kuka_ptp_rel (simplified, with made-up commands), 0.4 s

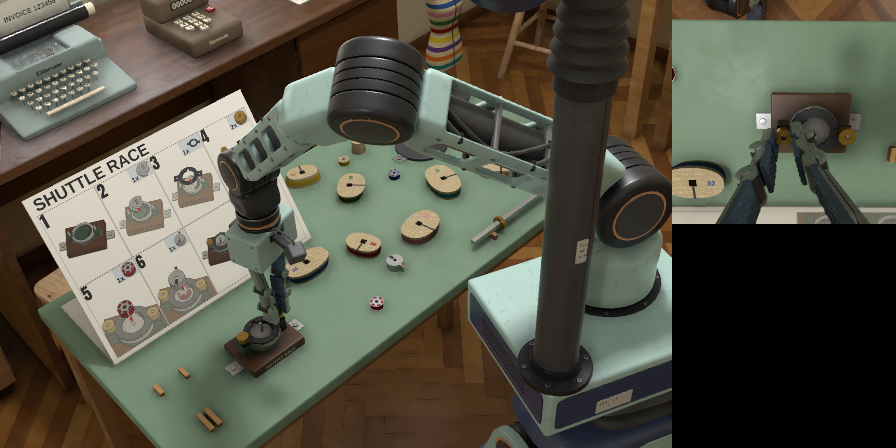R joints -90 50 -46 106 49 46 160, 304 400 70, 0 1 -100, -61 79 0, 17. Torso joints 406. Base. Camera -658 535 1042, 74 -19 -65, -33 -94 -10

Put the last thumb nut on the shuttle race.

PTP_REL {A1 2.08, A2 -1.36, A3 2.94, A4 -0.07, A5 -2.84, A6 -1.45, A7 -11.12}
GRIP(27.0)
